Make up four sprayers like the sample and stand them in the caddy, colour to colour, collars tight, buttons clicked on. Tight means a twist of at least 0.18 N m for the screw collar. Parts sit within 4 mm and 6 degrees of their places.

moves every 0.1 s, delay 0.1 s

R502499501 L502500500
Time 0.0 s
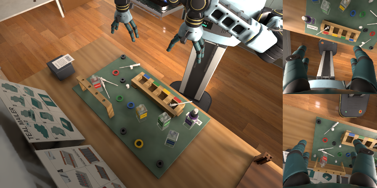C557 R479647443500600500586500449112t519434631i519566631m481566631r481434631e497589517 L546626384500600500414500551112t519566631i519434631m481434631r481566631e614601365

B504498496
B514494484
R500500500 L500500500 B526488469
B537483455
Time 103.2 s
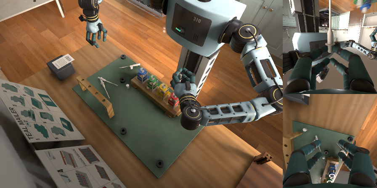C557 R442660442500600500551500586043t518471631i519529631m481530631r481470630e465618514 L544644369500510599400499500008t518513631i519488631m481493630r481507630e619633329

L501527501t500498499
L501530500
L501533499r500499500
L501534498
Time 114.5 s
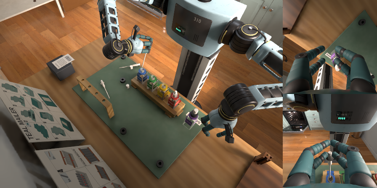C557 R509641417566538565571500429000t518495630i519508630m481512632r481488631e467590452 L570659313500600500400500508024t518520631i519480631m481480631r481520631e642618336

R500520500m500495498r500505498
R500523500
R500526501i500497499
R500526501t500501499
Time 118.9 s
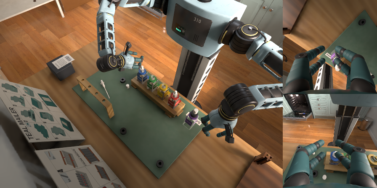C557 R492663412548560564581498441026t518479632i519521631m481521631r481479631e466598448 L570659313500600500400500508024t518520631i519480631m481480631r481520631e642618336

R454523509460472522500e487480550
R456524509457471519500e483491564
R458525508455471516500e480507577
R459525508453471512500e482522589
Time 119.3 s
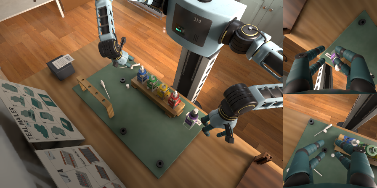C557 R477672414515590540595498468026t518479632i519521631m481521631r481479631e461594466 L570659313500600500400500508024t518520631i519480631m481480631r481520631e642618336

R460526508452471508500e488538598
R460527509451472505500e500548602
R459529509451472501500 Le499499498
R458531510452472497500
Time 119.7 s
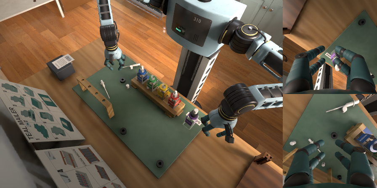C557 R463681415503600491600497500026t518479632i519521631m481521631r481479631e459607497 L570659313500600500400500508024t518520631i519480631m481480631r481520631e642618336

R456533510454473494500
R452536511456475492500
R449537511460479491500
R451533510468484492500
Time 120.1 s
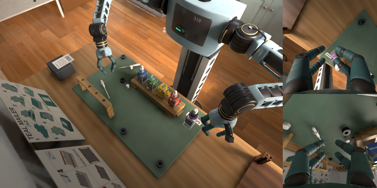C557 R453689416519586453595495529026t518479632i519521631m481521631r481479631e463616510 L570659313500600500400500508024t518520631i519480631m481480631r481520631e642618336

R460526507476489494500
R475516504484494497500
R488508502
R496502501
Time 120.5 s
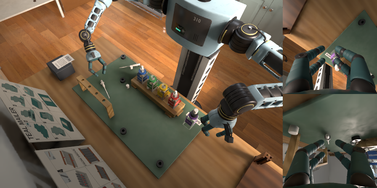C557 R439698417535566434589499545026t518479632i519521631m481521631r481479631e461623506 L570659313500600500400500508024t518520631i519480631m481480631r481520631e642618336

hold
hold
hold
R504506493
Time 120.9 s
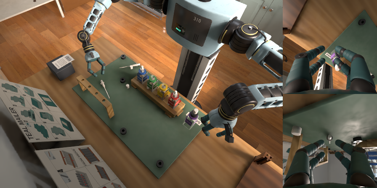C557 R439699418535565433589500545026t518479632i519521631m481521631r481479631e461623506 L570659313500600500400500508024t518520631i519480631m481480631r481520631e642618336

R507512487
R510517482501501501500
R510517482
R508514485
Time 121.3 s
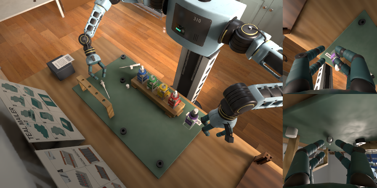C557 R441703413534566433589500545026t518479632i519521631m481521631r481479631e460625502 L570659313500600500400500508024t518520631i519480631m481480631r481520631e642618336

R506510490
R504506494
hold
hold
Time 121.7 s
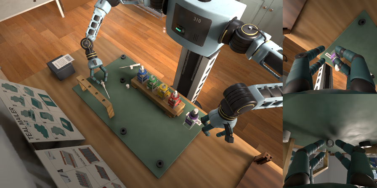C557 R442706410534566433589500545026t518479632i519521631m481521631r481479631e459626499 L570659313500600500400500508024t518520631i519480631m481480631r481520631e642618336

Rt500506500i500495500m500494500r500505500
hold
Rt500506500m500494500r500505500
Rt500506499i500495500m500494499r500505500
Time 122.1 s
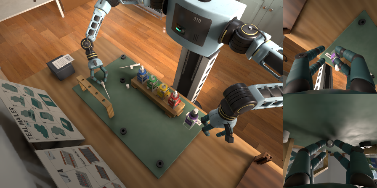C557 R442706410533566433590500545016t518484632i519517631m481516631r481483631e459626499 L570659313500600500400500508024t518520631i519480631m481480631r481520631e642618336

Rt500506500i500495500m500494500r500505500
Rt500506500m500494500r500505500
Rt500503500i500498500m500495500r500505500
Rt500500499i500500499m500494500r500505500
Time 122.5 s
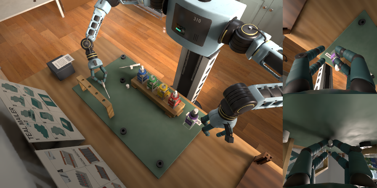C557 R442706410533566433590500545009t518489632i519514632m481510631r481489631e459626499 L570659313500600500400500508024t518520631i519480631m481480631r481520631e642618336

Rm500494500r500505500
Rr500505500
Rt500503499i500497499m500498499r500502499
Rt500505499i500494499m500496498r500504498
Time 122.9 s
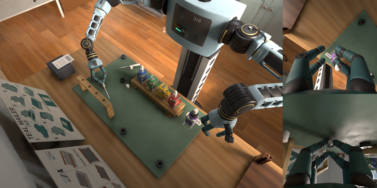C557 R442706410533566433590500545010t518488631i519515631m481506632r481492632e459626499 L570659313500600500400500508024t518520631i519480631m481480631r481520631e642618336

Rm500496497
Rr500504498
hold
Ri500494498
hold
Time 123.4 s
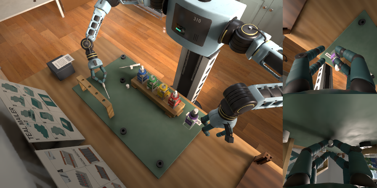C557 R442706410533566433590500545008t518490631i519514631m481506631r481493631e459626499 L570659313500600500400500508024t518520631i519480631m481480631r481520631e642618336

R501499500
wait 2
R501489500
R504478499502500501500
R514463497507500503500
R527452494513499506500
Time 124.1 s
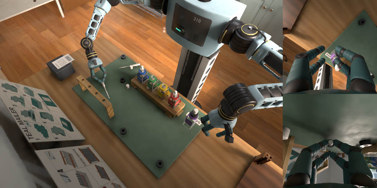C557 R442704410533566433590500544008t518490631i519514631m481506631r481493631e459625500 L570659313500600500400500508024t518520631i519480631m481480631r481520631e642618336

R540444490519498509500
R549441487524498512500
R554442486528499514500
R556444485531499516500
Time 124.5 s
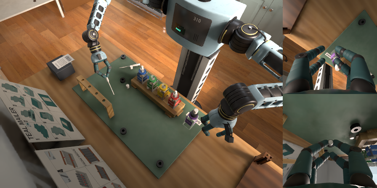C557 R455686407527582449589499546008t518490631i519514631m481506631r481493631e460612503 L570659313500600500400500508024t518520631i519480631m481480631r481520631e642618336

R557447485534499518500
R558450486535499519500
R560452486536499520500
R562454485536499519500
